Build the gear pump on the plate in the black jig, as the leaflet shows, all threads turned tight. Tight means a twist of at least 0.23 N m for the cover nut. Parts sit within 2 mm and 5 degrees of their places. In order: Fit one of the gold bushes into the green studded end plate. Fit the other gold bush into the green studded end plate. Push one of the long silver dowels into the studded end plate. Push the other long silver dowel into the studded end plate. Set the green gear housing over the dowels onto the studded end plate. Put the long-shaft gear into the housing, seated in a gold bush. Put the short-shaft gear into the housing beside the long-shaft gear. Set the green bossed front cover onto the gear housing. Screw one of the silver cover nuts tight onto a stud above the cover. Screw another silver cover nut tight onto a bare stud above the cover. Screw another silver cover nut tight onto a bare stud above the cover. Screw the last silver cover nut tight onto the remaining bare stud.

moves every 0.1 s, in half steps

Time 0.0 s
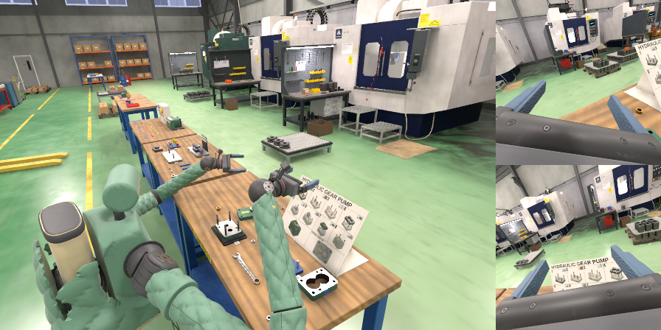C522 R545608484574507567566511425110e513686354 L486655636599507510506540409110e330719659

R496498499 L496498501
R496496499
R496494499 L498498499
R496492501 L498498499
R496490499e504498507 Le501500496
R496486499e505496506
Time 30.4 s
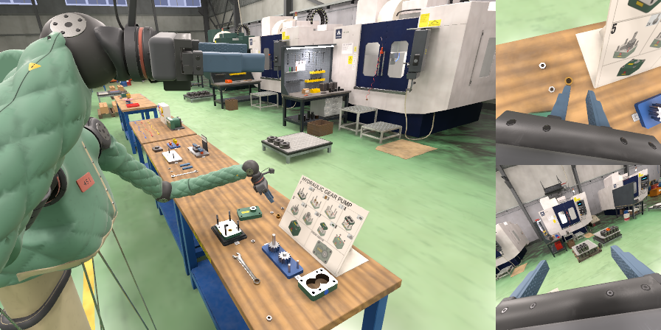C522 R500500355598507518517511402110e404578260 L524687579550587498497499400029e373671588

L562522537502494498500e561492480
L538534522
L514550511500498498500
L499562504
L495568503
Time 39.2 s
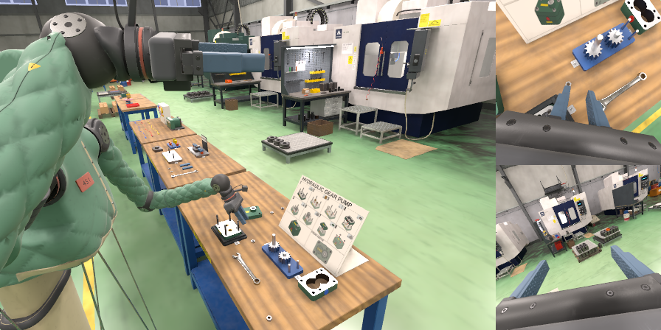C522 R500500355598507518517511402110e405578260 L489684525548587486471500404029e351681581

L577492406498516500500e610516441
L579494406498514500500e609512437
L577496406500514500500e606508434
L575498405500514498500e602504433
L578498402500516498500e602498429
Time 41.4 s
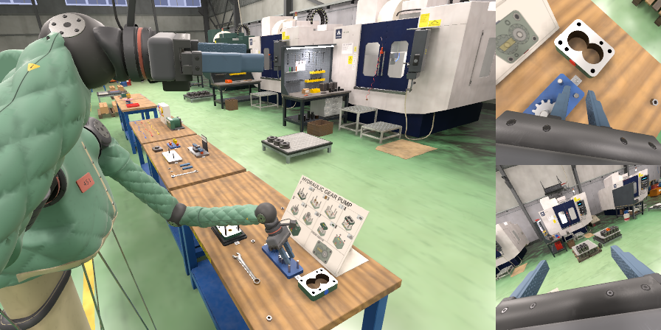C522 R500500355598507518517511402110e405578260 L532698474542587473447500415029e400682546

L498514502
L496522501500500500500e499506485
L496524501
L496524501
L498518502
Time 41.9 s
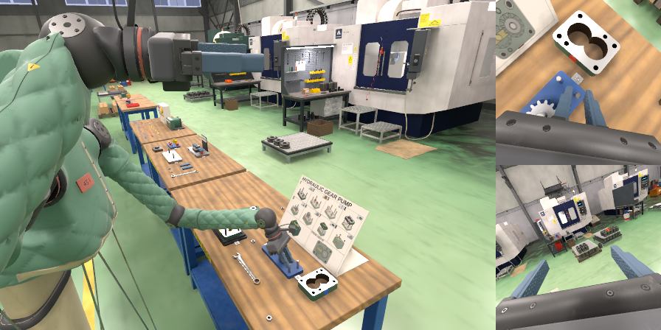C522 R500500355598507518517511402110e405578260 L532704475542587473447500415022e398684545

L498510502
hold
hold
hold
L498496502500500500478
hold
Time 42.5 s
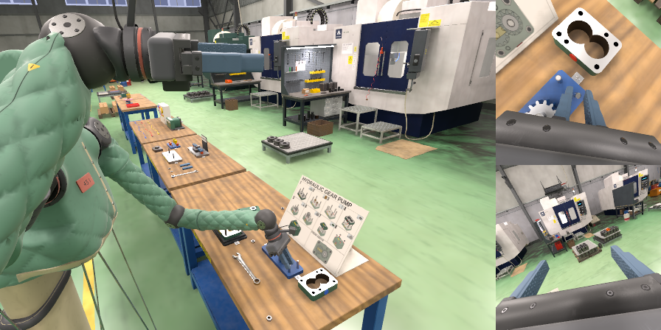C522 R500500355598507518517511402110e405578260 L532705475542587473447500415010e398684545

hold
hold
L498492502
L498484502
L498468502
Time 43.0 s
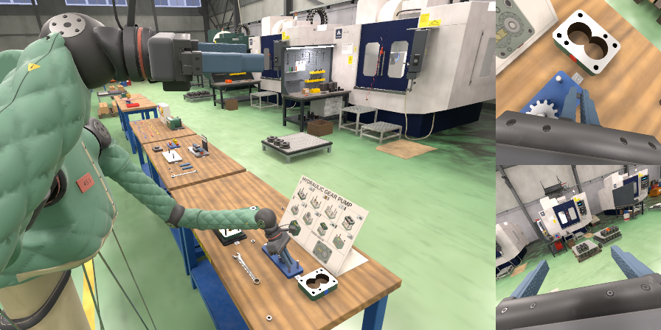C522 R500500355598507518517511402110e405578260 L532704475542587473447500415009e398684545

L497448504
L487430514500502500500
L469420532500506500500e505486527
L448422555500512500500e486488548
L430434569500516500500e470490567
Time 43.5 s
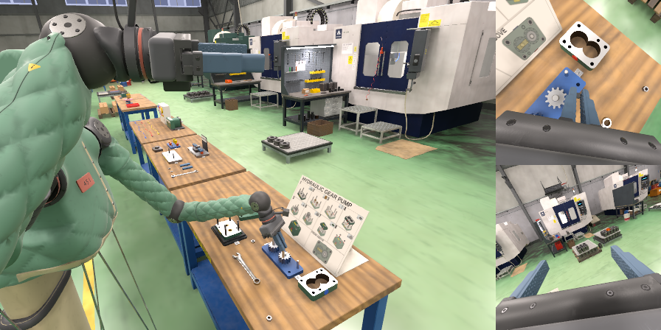C522 R500500355598507518517511402110e405578260 L524686482541587471442500418009e397681553

L420450579500518500500e457488579
L417462587498518500500e446486583
L417472587500518502500e440482582
L414478588500520502500e436480585
L415482587500520500500e430476583
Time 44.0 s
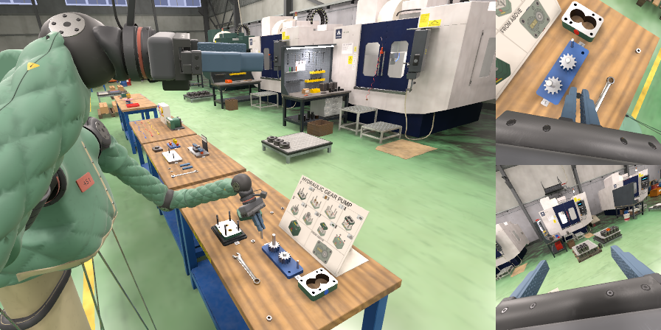C522 R500500355598507518517511402110e404578260 L503678503536587465429500429009e381678575

L413490586500520500500e424472582
L413492586500518502500e420468580
L414496588500518502500e416462579
L412500590500520500500e412456578
L412504590500520500500e409452575
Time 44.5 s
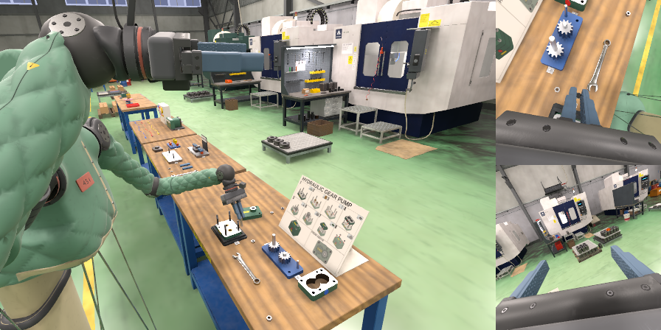C522 R500500355598507518518511402110e404578260 L480677525529587459418501442009e357668596

L412510588500520500500e408448569
L414514588500518502500e407442564
L417520585500518502500e409440557
L417528585500518500500e410438551
L425540576500516500500e419446538
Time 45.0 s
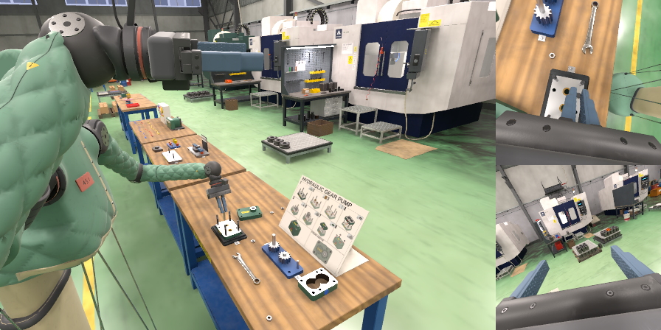C522 R500500355598507518518511402110e404578260 L458683546522587455410500456009e331653612

L438550563500514500500
L459554541
L479552520500504500500
L495540505
L498526500
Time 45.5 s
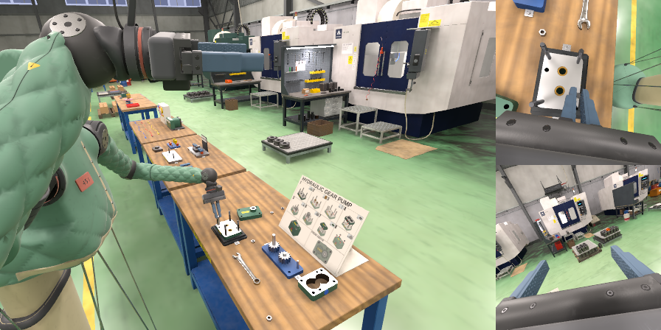C522 R500500355598507518517511402110e404578260 L451695553519586454408500461009e319648615

L498514500
hold
hold
hold
hold
L500500502
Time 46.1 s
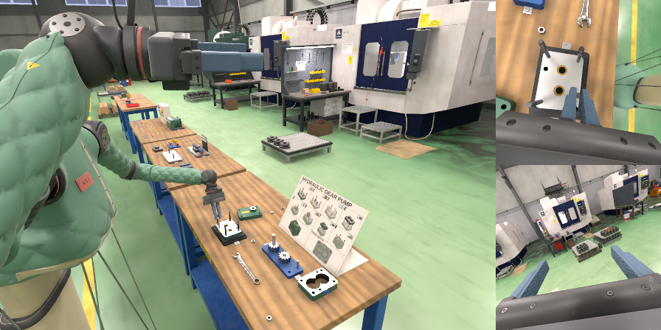C522 R500500355598507518517511402110e404578260 L451697553520586454408500461009e319648614

L500504502
L498506502
L498508502
L498508502
L498508502
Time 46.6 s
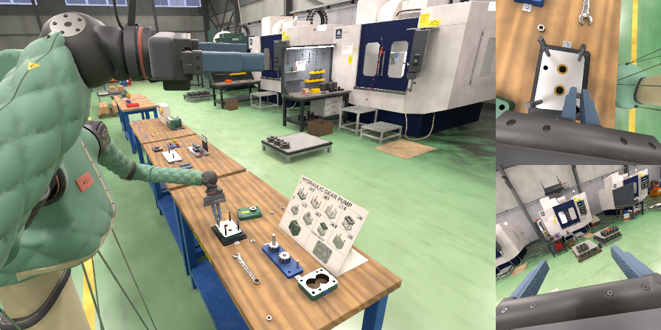C522 R500500355598507518517511402110e404578260 L451699554520586454408500461009e319649614

L498510502
L498510502
L498510502
L498512502
L498514502
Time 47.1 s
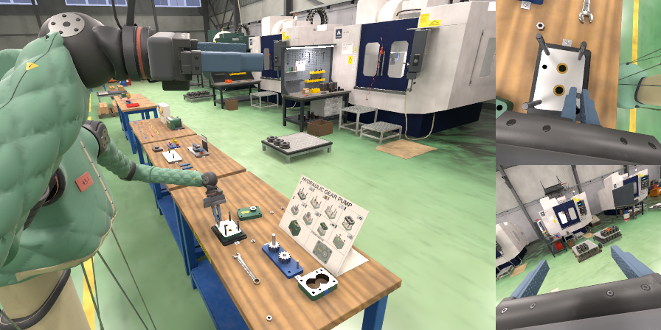C522 R500500355598507518517511402110e404578260 L451700553520587454408500461009e319649613

L498498502
hold
hold
hold
hold
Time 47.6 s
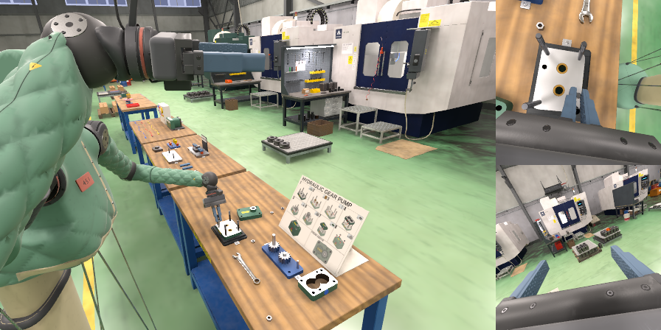C522 R500500355598507518517511402110e404578260 L451700553519587454408500461009e319649613

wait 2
L497500504
L497504504
L497506504
hold
L498504502
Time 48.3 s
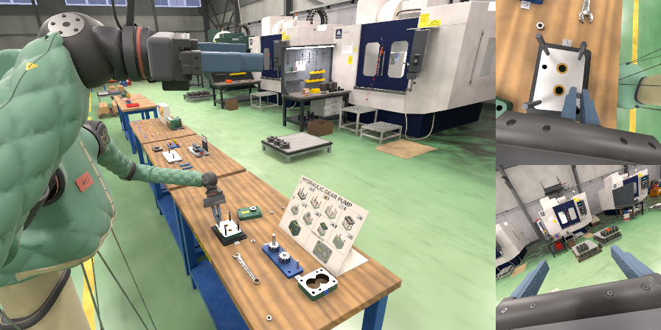C522 R500500355598507518517511402110e404578260 L451700553520587454408500461009e319649613

hold
hold
hold
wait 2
L496502501
hold
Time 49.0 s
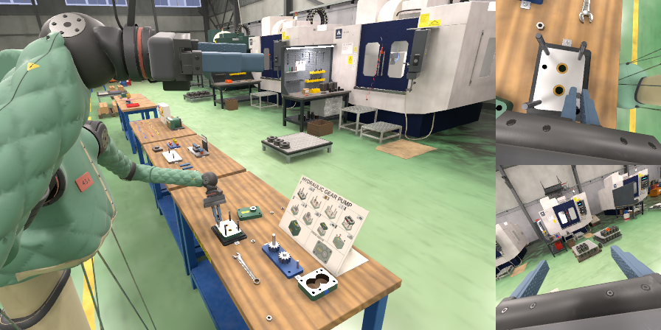C522 R500500355598507518517511402110e404578260 L451700553520587454408500461009e319649614

L498504502
L497504504
hold
L500502502
hold
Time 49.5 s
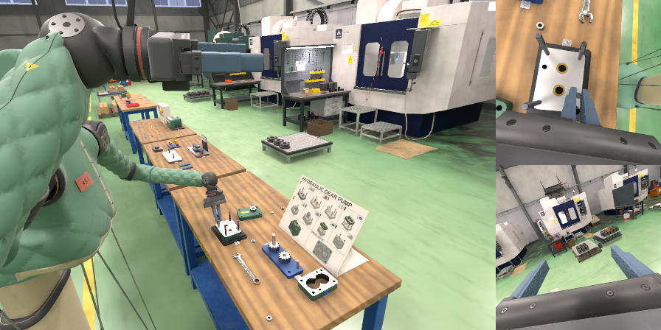C522 R500500355598507518517511402110e404578260 L451700553520587454408500461009e319649614

L500504500
L498504500
hold
L496504499
hold
L494502499
L494502501
L494504501
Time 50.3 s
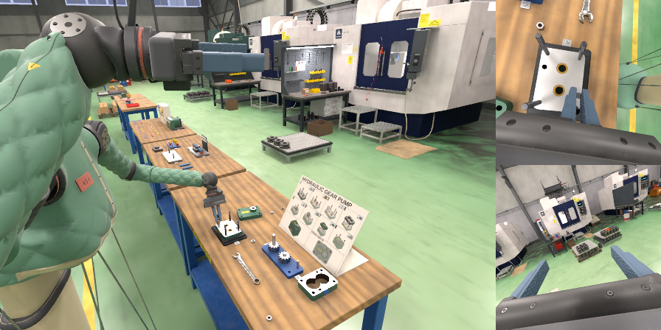C522 R500500355598507518517511402110e404578260 L451700553520587454408500461009e319649614

L493504503
hold
L493504505
L494504507
hold
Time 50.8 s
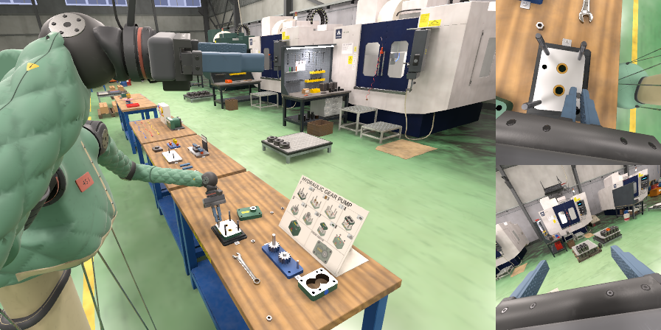C522 R500500355598507518517511402110e404578260 L451701554520587454408500461009e319649614

L499502506
L499504506
L501504504
L503504505
hold
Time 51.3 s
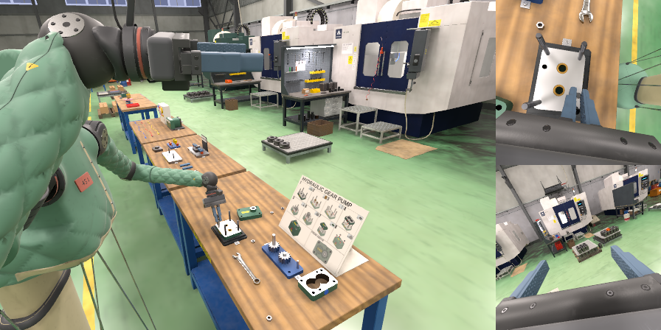C522 R500500355598507518517511402110e405578260 L451701554520587454408500461009e319649614

L505502503
L504502501
L504502499
L503502496
L500502498498498500500
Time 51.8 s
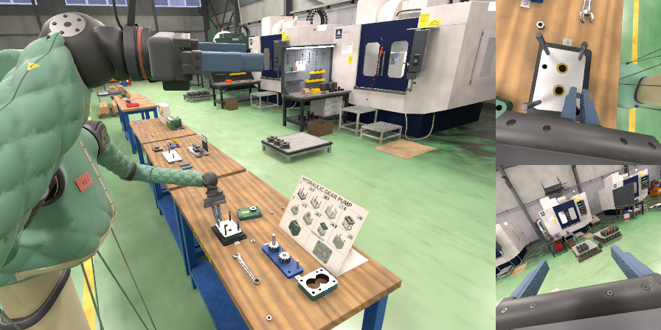C522 R500500355598507518517511402110e405578260 L451701554519587454408500461009e320649613

L498502502
L497502504500498498500
L498502502500498498500
L498502502
L498504502
L498504502500498500500
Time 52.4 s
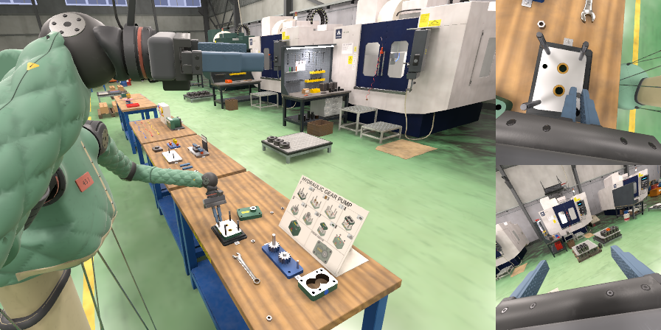C522 R500500355598507518517511402110e404578260 L452701553520587455409500459009e319649613

L498506502
L498508502500500500500
hold
L496506501500500502500
hold
hold
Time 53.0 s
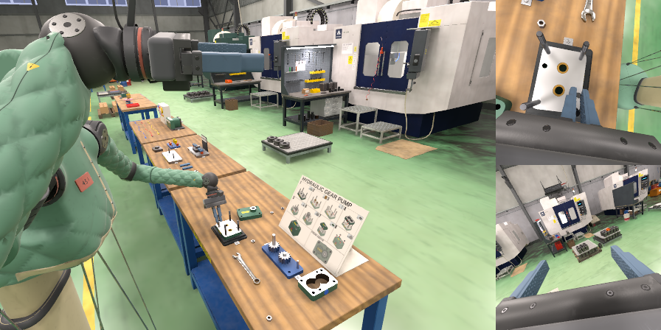C522 R500500355598507518517511402110e404578260 L452701553519587455409499459009e320649613

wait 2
L496504501
L495504503
hold
L497504504
L500504502
L498504502
hold
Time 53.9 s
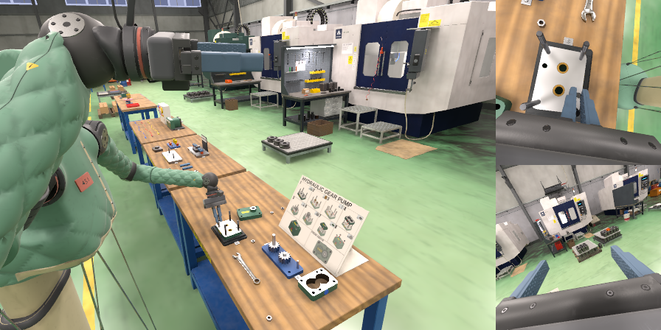C522 R500500355598507518517511402110e404578260 L452701553519587455409499459009e320649613

L498504500
L496504499
L494504499
L494504501
L494504501500500500500
L492504500
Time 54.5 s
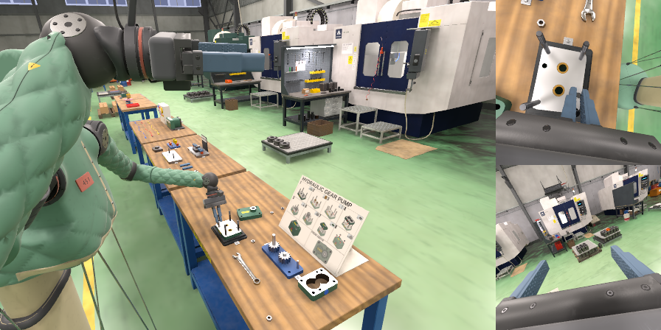C522 R500500355598507518517511402110e404578260 L452702553519587455409499459009e320649614

L491502502
L491504504
L493504505
L494504507
L496504507
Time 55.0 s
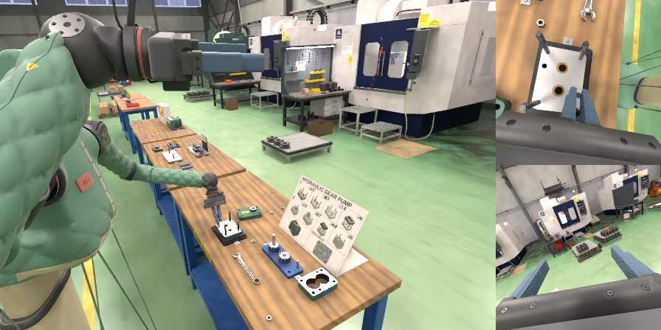C522 R500500355598507518517511402110e404578260 L451702553519587455409499459009e319649614

L499504506500502500500
L501504504
L502504500
L502504498
L500504498500498500500
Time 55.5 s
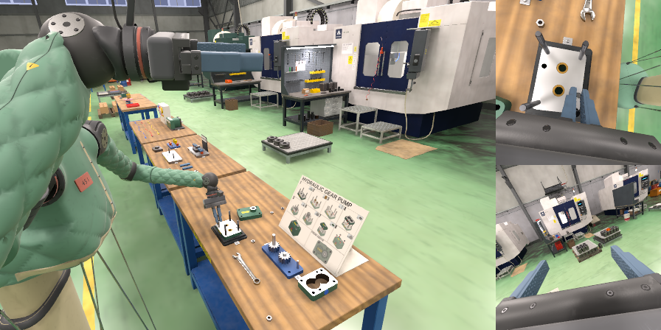C522 R500500355598507518518511402110e405578260 L451702553519587455409499460009e320649614

L499504496
L500504500500498500500
L498502502
L498502502498498500500
hold
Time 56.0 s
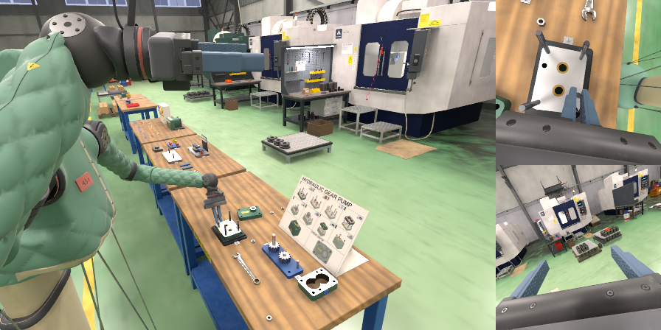C522 R500500355598507518517511402110e404578260 L452702553519588456409499458009e320649614

hold
L498504500
L498506502500500500500
L496508501502500500500
L498498502500500500500
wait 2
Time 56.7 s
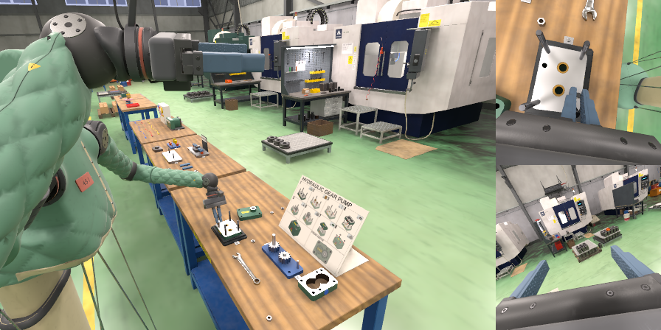C522 R500500355598507518517511402110e404578260 L452702553519588456409499458009e320649614

hold
hold
L498498502500500500510
L498498502500500500506
hold
hold
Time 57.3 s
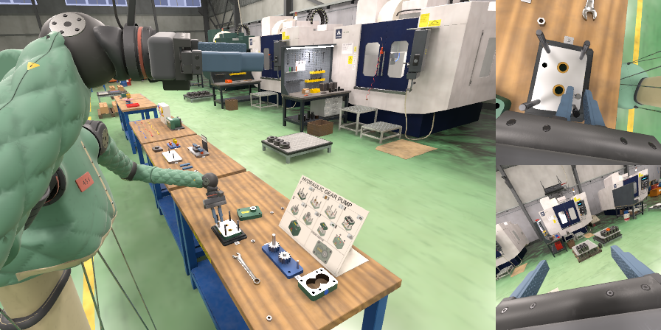C522 R500500355598507518517511402110e404578260 L452702553519588456409499458019e320649614

hold
L498490500
L498478500
L507462493
L520452482498498500500
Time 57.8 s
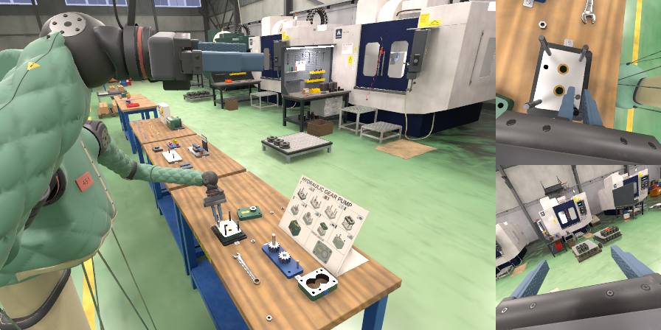C522 R500500355598507518517511402110e404578260 L452698553519588456409499458015e321648615

L545450460498496498500
L570456439496494497500e585556462
L590464423496494497500e609572445
L597474416496494499500e617570436
L600478412496492497500e620562431
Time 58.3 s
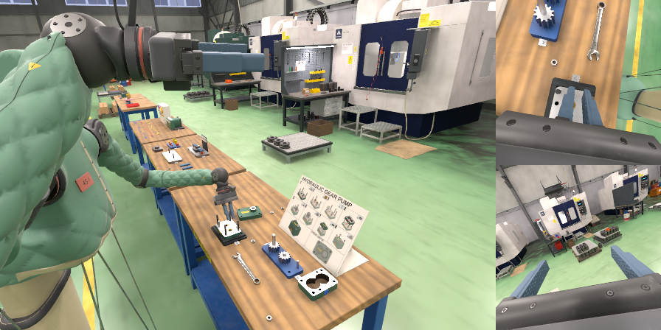C522 R500500355598507518517511402110e405578260 L471688537522586455411499454015e342661606

L597482414496492497500e615556428
L593486415496492497500e612548425
L598490414496492497500e613542419
L597494416498492498500e609534418
L597496416497492495500e605530416
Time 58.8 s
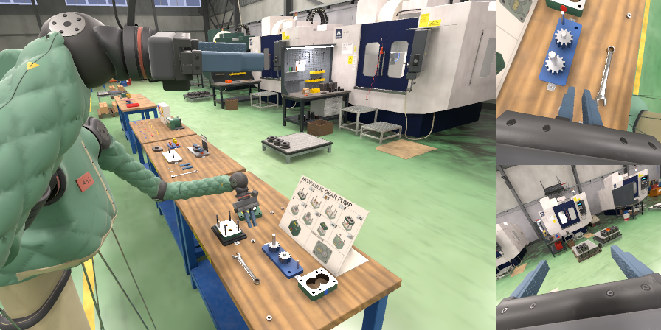C522 R500500355598507518517511402110e404578260 L498686515526585455415499448015e370672588

L599498414497492495500e604524413
L597502416496492497500e600516412
L597504418496492497500e595510414
L597508416497492495500e592506411
L592514421499492496500e583502413
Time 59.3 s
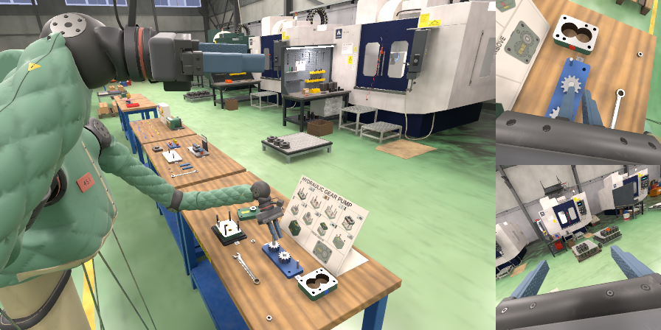C522 R500500355598507518517511402110e404578260 L525687493531583454418499442015e395676567

L585520426498492498500e577498414
L567528442498494498500e558496428
L547534461498496498500
L524534483498496498500
L507532495498498498500
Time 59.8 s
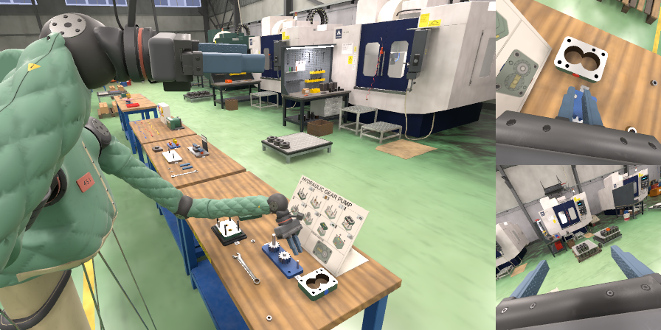C522 R500500355598507518517511402110e404577260 L541695479535582455421500439015e407676552

L498522502
hold
hold
hold
L498506502500500500507
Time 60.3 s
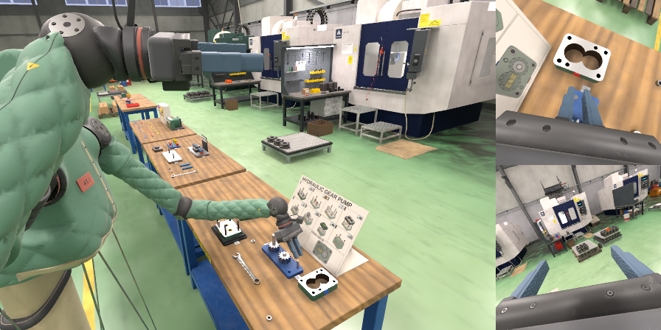C522 R500500355598507518517511402110e404578260 L541698479535582455421500439015e407676551

L497514504
L497522504
L499524504
L498522502
L498518502
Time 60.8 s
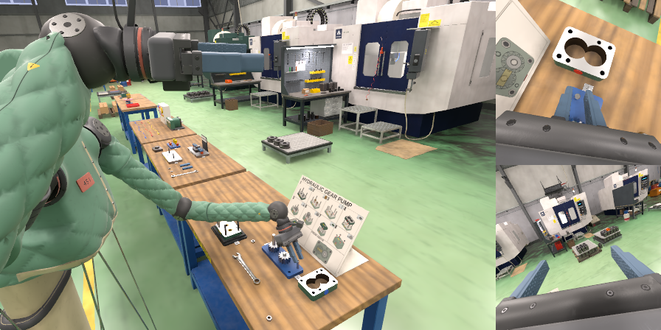C522 R500500355598507518517511402110e404578260 L541704479535582455421500439022e406677551

L498510502
hold
hold
hold
L498496502500500500478
hold
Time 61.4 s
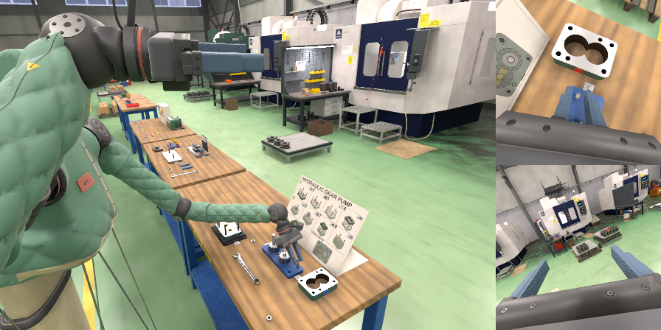C522 R500500355598507518517511402110e404578260 L541705479535582455421500439022e405678551

hold
hold
L498492502
L498482502e511498488
L498464502
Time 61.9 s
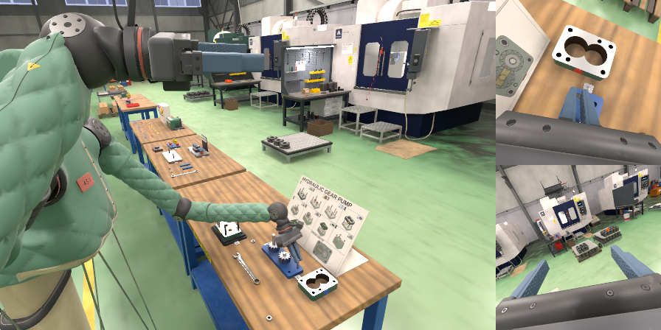C522 R500500355598507518517511402110e404578260 L541703479535582455421500439009e405678551

L498448502
L499444506
L498452510
L494462529500498500500
L490474557500496500500e495494524
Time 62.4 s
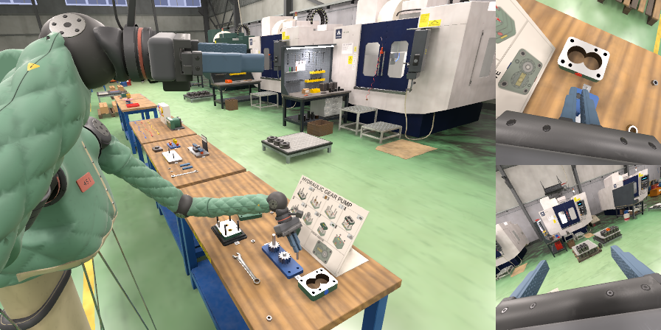C522 R500500355598507518517511402110e404577260 L541692483536582455422500438009e407675554

L484478589500494500500e480496539
L474482607498492500500e467496552
L463484621500492500500e454494566
L450486622500492500500e445494568
L442488615500490500500e438496565
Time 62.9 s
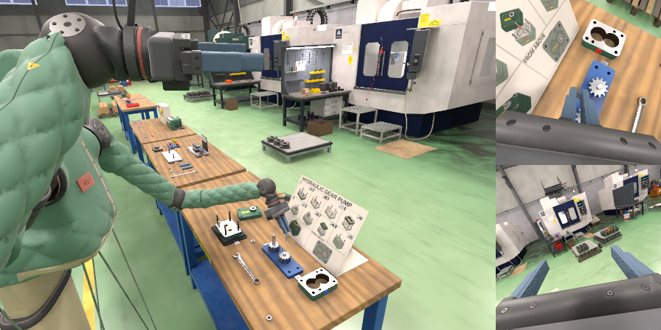C522 R500500355598507518517511402110e404578260 L532688511539582458426500433009e395674570

L432490611500490500500e427496565
L423494605500490500500e422494563
L414494599500490500500e412492561
L408496589500490500500e406492558
L402498580500492500500e401488555
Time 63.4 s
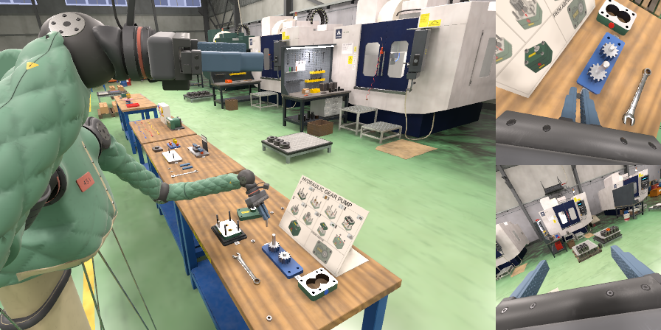C522 R500500355598507518517511402110e404577260 L510687536543582462433500426009e370673587

L391500573500492500500e391486553
L389500565500492500500e388482546
L387504554500490502500e388482540
L396506540500492502500
L413510527500494500500
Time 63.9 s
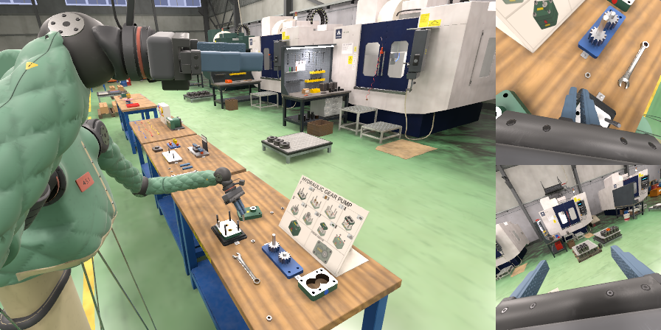C522 R500500355598507518517511402110e404578260 L482688549545582465439500421009e339668599

L431514516500496500500
L455520509
L479532504
L493532503
L498528502
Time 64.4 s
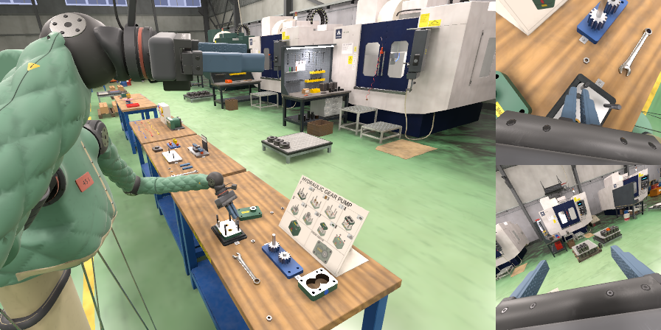C522 R500500355598507518517511402110e404578260 L474695551546582466440500420009e328666600

L498516502
hold
hold
hold
hold
hold
